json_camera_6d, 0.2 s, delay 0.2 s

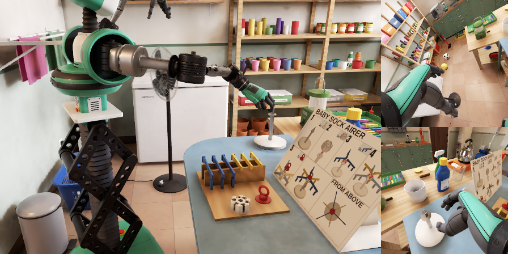R 328 -89 1336, 42 64 65, 67 26 -69, 39, tips 15 20 124, 24 74 125, 6 75 125, -10 40 66, -21 39 60. L -165 -585 1610, 2 94 35, -86 19 -47, 96, tips 15 12 123, 21 -106 124, 4 -106 125, -13 -107 122, -28 -104 102. Base. Camera 585, -1 -94 -35
{"right": {"position": [0.328, -0.089, 1.336], "rotation": [0.609, -0.726, 0.320, 0.672, 0.258, -0.694], "gripper": 0.039, "thumb": [0.015, 0.020, 0.124], "index": [0.024, 0.074, 0.125], "middle": [0.006, 0.075, 0.125], "ring": [-0.010, 0.040, 0.066], "little": [-0.021, 0.039, 0.060]}, "left": {"position": [-0.165, -0.585, 1.610], "rotation": [0.512, 0.293, -0.807, -0.859, 0.194, -0.474], "gripper": 0.096, "thumb": [0.015, 0.012, 0.123], "index": [0.021, -0.106, 0.124], "middle": [0.004, -0.106, 0.125], "ring": [-0.013, -0.107, 0.122], "little": [-0.028, -0.104, 0.102]}, "base": [0.000, 0.000, 0.000]}

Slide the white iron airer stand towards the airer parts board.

{"right": {"position": [0.340, -0.011, 1.371], "rotation": [0.503, -0.851, 0.150, 0.655, 0.262, -0.709], "gripper": 0.040, "thumb": [0.015, 0.020, 0.124], "index": [0.024, 0.074, 0.125], "middle": [0.006, 0.075, 0.125], "ring": [-0.011, 0.040, 0.066], "little": [-0.021, 0.039, 0.060]}, "left": {"position": [-0.165, -0.585, 1.610], "rotation": [0.512, 0.293, -0.807, -0.859, 0.193, -0.474], "gripper": 0.096, "thumb": [0.015, 0.012, 0.123], "index": [0.021, -0.106, 0.124], "middle": [0.004, -0.106, 0.125], "ring": [-0.013, -0.107, 0.122], "little": [-0.028, -0.104, 0.102]}, "base": [0.000, 0.000, 0.000]}
